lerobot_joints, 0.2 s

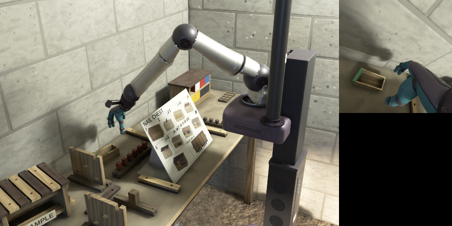R joints -40 58 -19 82 -36 18 87, 643 239 148, 3 7 -100, 95 -32 1, 76, tips 15 1 125, 24 92 126, 6 92 126, -10 40 66, -21 39 59. Torso joints 824. Base. Camera -397 1360 930, 50 -75 -43, -84 -54 -3
{"j1.pos": -40.3, "j2.pos": 57.7, "j3.pos": -18.9, "j4.pos": 82.2, "j5.pos": -36.5, "j6.pos": 17.7, "j7.pos": 86.9, "grip.pos": 79, "thumb_x.pos": 14.8, "thumb_y.pos": 1.4, "thumb_z.pos": 124.6, "index_x.pos": 24.1, "index_y.pos": 92.0, "index_z.pos": 125.7, "middle_x.pos": 6.0, "middle_y.pos": 92.2, "middle_z.pos": 125.7, "ring_x.pos": -9.7, "ring_y.pos": 40.5, "ring_z.pos": 65.7, "little_x.pos": -21.5, "little_y.pos": 38.9, "little_z.pos": 59.4, "t1.pos": 823.8, "forward.pos": 0.0, "left.pos": 0.0, "turn_left.pos": 0.0}

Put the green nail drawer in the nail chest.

{"j1.pos": -38.7, "j2.pos": 67.0, "j3.pos": -12.9, "j4.pos": 67.5, "j5.pos": -36.3, "j6.pos": 22.9, "j7.pos": 80.7, "grip.pos": 79, "thumb_x.pos": 15.4, "thumb_y.pos": 1.3, "thumb_z.pos": 123.9, "index_x.pos": 23.8, "index_y.pos": 91.7, "index_z.pos": 125.7, "middle_x.pos": 5.9, "middle_y.pos": 92.8, "middle_z.pos": 125.8, "ring_x.pos": -9.8, "ring_y.pos": 40.4, "ring_z.pos": 65.4, "little_x.pos": -20.9, "little_y.pos": 38.9, "little_z.pos": 59.2, "t1.pos": 823.7, "forward.pos": 0.1, "left.pos": 0.2, "turn_left.pos": 0.0}
